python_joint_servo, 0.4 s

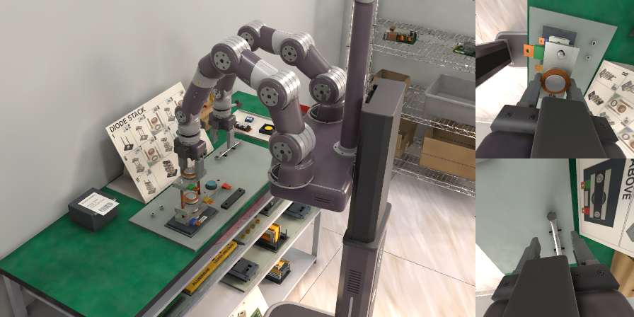R joints 9 50 24 84 1 22 -89, 475 -256 77, 0 0 -100, 98 -19 0, 63. L joints -10 18 37 97 0 28 89, 412 126 197, -1 0 -100, 98 -18 0, 51. Torso joints 836. Base. Camera -354 1568 1324, 32 -77 -55, -92 -39 0
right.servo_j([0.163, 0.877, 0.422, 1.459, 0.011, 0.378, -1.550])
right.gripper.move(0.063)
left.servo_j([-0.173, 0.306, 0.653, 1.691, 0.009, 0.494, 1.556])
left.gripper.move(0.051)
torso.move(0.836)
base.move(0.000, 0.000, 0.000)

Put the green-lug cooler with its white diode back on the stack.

left.servo_j([-0.174, 0.401, 0.698, 1.647, 0.007, 0.398, 1.558])
left.gripper.move(0.041)
